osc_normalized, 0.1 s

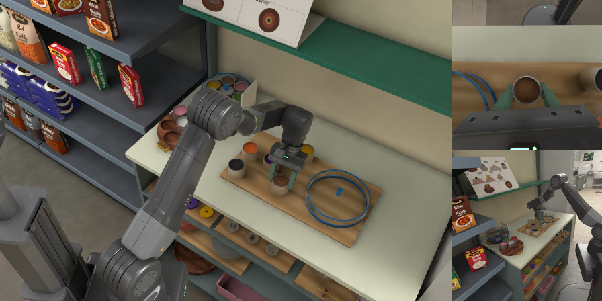R 426 420 53, -13 -32 -94, -93 38 0, 55. Base. Camera 361 -458 1200, -8 65 -75, 99 12 0

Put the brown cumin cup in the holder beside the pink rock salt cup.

[-0.029, 0.014, 0.087, 0.000, 0.000, 0.000, 0.09, 0.000, 0.000, 0.000]
